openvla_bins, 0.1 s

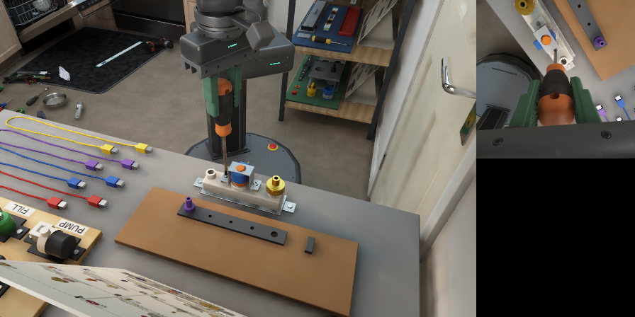R -24 -90 573, 0 74 68, -75 45 -49, 31. Camera 527, 0 -74 -67

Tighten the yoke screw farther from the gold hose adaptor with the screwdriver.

128 127 127 128 122 123 51
